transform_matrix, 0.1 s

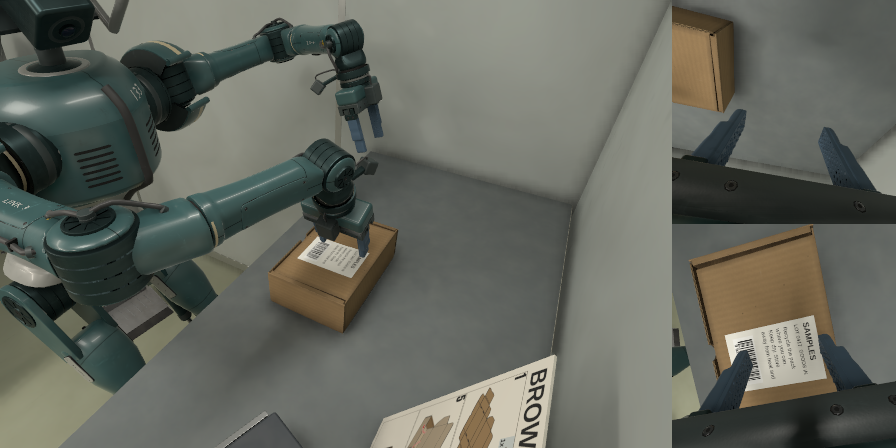R 514 63 114, 3 35 -94, 99 -15 -3, 71. L 484 318 200, 33 -5 -94, 16 99 0, 78. Base. Camera 687 -493 596, -26 75 -60, 94 34 3
right matrix: 0.150 0.988 0.026 0.514 0.925 -0.150 0.350 0.063 0.350 -0.029 -0.936 0.114; gripper: 0.071
left matrix: -0.929 0.157 0.335 0.484 0.147 0.988 -0.055 0.318 -0.339 -0.002 -0.941 0.200; gripper: 0.078
base: 0.000 0.000 0.000

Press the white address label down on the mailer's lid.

right matrix: 0.151 0.988 0.025 0.496 0.924 -0.150 0.351 0.048 0.350 -0.030 -0.936 0.149; gripper: 0.080
left matrix: -0.929 0.157 0.336 0.483 0.147 0.988 -0.054 0.318 -0.340 -0.001 -0.940 0.201
